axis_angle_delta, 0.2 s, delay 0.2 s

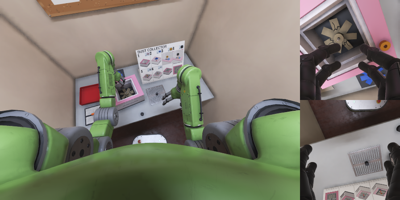R 347 -175 1032, 0 0 -100, 0 100 0, 126, tips 18 -74 147, 18 74 147, -18 74 147, -18 -74 147. L 526 218 970, 1 0 -100, 16 99 0, 32, tips 18 24 146, 18 -24 146, -18 -25 146, -18 24 147. Base. Camera 93 -3 1619, 41 -2 -91, -5 -100 0

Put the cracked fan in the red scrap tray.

right position: 0.0 0.0 0.0
left position: -0.7 -3.5 -1.2; rotation: -0.01 0.00 1.00 29.7; gripper: 3.2; thumb: 0.0 0.1 0.0; index: 0.0 -0.1 0.0; middle: 0.0 0.0 0.0; ring: 0.0 -0.1 0.0
base: 0.0 0.0 0.0
